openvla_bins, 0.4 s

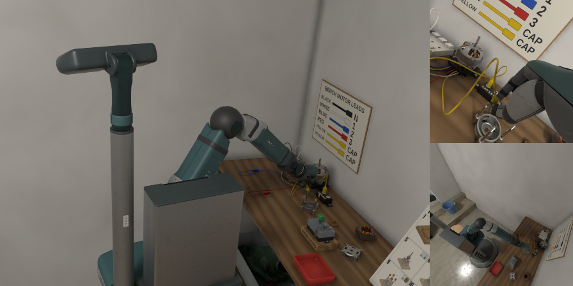R 358 167 1784, 9 75 66, 87 -38 32, 1, tips 16 36 124, 16 59 125, 6 45 62. Base. Camera 943, 7 -91 -40

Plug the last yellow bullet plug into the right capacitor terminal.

164 120 121 178 172 198 0 129 131 127 129 125 127 128 128 128 128 128 128
